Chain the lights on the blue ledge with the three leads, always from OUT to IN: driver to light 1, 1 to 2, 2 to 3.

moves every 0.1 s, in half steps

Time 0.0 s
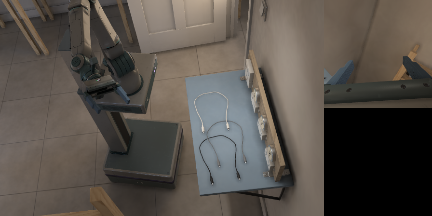C556 R426745420559507419429457445110e386727553

hold
Re508498501
Re522496500
Re532494500
Re534494500
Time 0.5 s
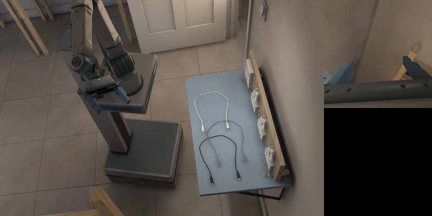C556 R427745420559507419429457445110e390727554

Re532494498
R500500500500500500497e528494498
R506512506502502500500e518498505
R517528511506506500493e515502515
R535546518512512501500e524506526
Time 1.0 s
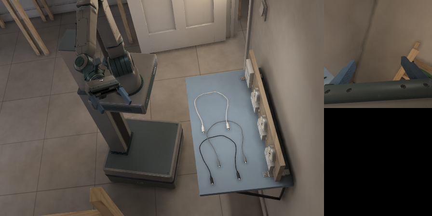C556 R429749421556509418427459446102e396726555

R554560522518516503494e526506530
R572566521524520504500
R579564516527522506495
R577554511527520506500
R569544505525518506500
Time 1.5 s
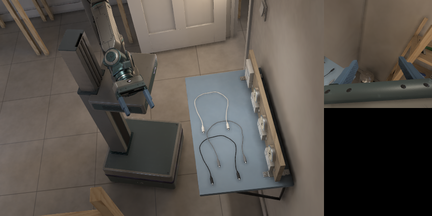C556 R448765426540530413419467451091e400727558

R562534502520516505494
R568538501522516504500
R583548506529518506495
R589556512530520506500
R587564518530520504494
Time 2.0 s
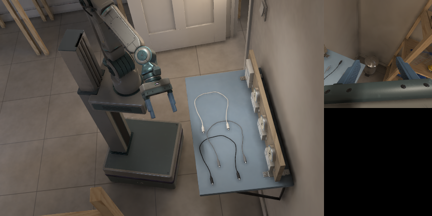C556 R469777428523552418413474458073e399723542

R578570526528518500500
R569578533524518498494
R555584540520516499500
R545588547516514497496
R534590552514512495500
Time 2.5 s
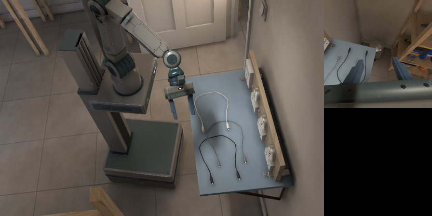C556 R485800438513567427407483468064e412722528

R526590554510510493495
R518592557508510493500
R514592557508510493496
R514592557505510492500
R512592557505510492496
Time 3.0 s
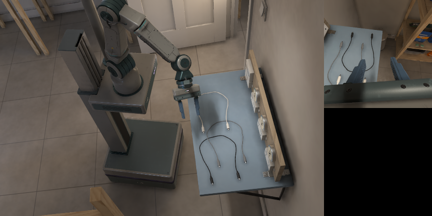C556 R489825453511571430403491476051e422724521

R514592557506510494500
R516592557506510494496
R520594553506510494500
R524592548508510493500
R527590538510512493500
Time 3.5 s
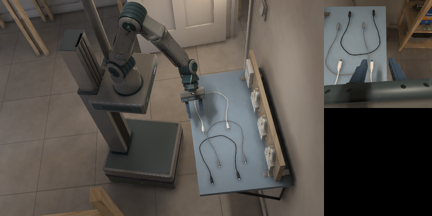C556 R495849467509574434401498485047e441731513

R530588528512514495500e579548458
R527574516512512499500
R520554505508508499497
R510530501504504500500
R504510502502502500500
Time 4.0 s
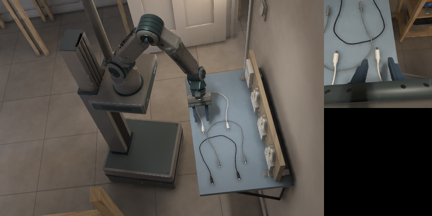C556 R500865471504579439400500493044e456741505

R500500500
hold
hold
hold
R500500498500500500497
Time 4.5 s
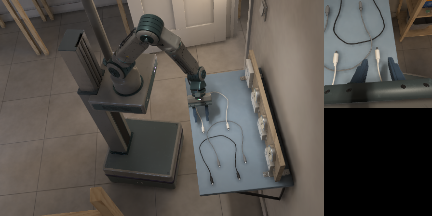C556 R500864470504579439400500493044e456741505

R500502494
R501506492500500500496
R501506490
R501506490500500500496
R501508490
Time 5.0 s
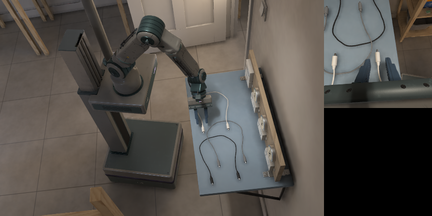C556 R500866468504579439400500493032e457742504

R501508492500500500496
R501506492
R501506490
R501506490
R501508492
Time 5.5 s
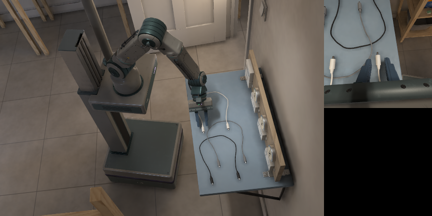C556 R501868466504579439400500493028e458743502

R500508494500500500497
R500510494
R500510494
R502510494
R502510496
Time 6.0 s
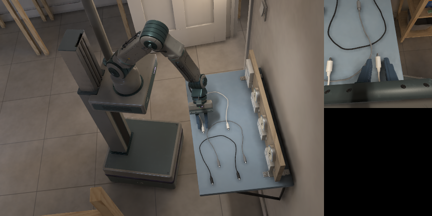C556 R501870464504579439400500493025e460745500

R500510498
R500512498
R500512498
R502510496
R502510496
